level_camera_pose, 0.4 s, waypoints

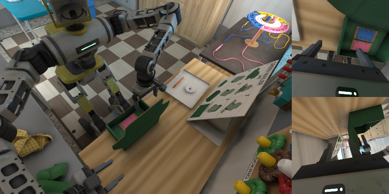R -75 542 76, 61 53 58, -69 1 72, 50. L 36 587 388, 10 99 -11, -73 0 -68, 110. Base. Camera 687, 5 82 57, 100 -6 0
R481635269561553558431501572050 L509647347510599489427500432110 B500500500

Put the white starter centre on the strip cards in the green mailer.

L542650370512598487427500432110
